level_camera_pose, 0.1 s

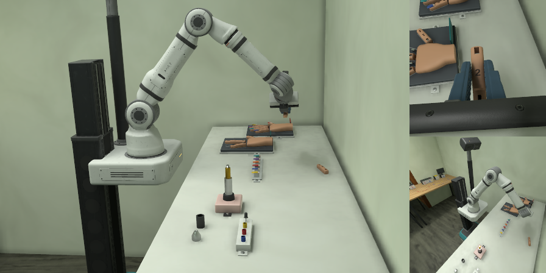R 313 377 1853, 19 59 78, 98 -4 -21, 16. Base. Camera 581, -1 25 97, 100 4 0
R578594713519559578598496479016 B500500500

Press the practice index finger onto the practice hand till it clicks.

R575588716534556575593493463000
